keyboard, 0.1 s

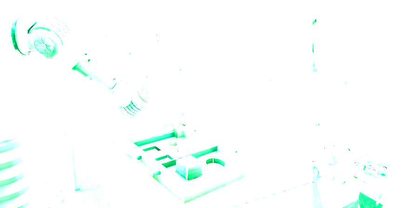R 91 308 1238, 29 93 -22, 60 0 80, 59, tips 15 -4 125, 15 97 125, 6 43 74, -10 40 66, -22 39 59. Base. Camera 495, 1 31 95, 100 -2 0

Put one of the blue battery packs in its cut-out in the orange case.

> d10 f11 s2 e4
